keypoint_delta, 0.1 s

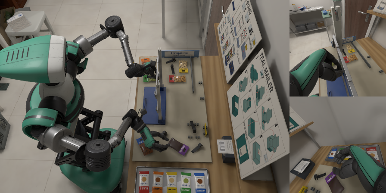R 23 1137 514, 86 51 0, 0 0 -100, 16, tips 15 31 125, 24 62 125, 7 62 126, -10 40 66, -22 39 60. L -12 1067 891, 50 86 -2, -2 -2 -100, 4, tips 15 -34 125, 16 -60 126, 7 -45 63, -10 -42 56, -22 -42 51. Base. Camera 2079, -6 82 57, 100 7 0

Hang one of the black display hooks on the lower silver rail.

R500500500500500505500500496t500499500r500500500l500500500 L505504500500500504499500495t502488497i501513496m500500500r500500500l501500501 B500500500
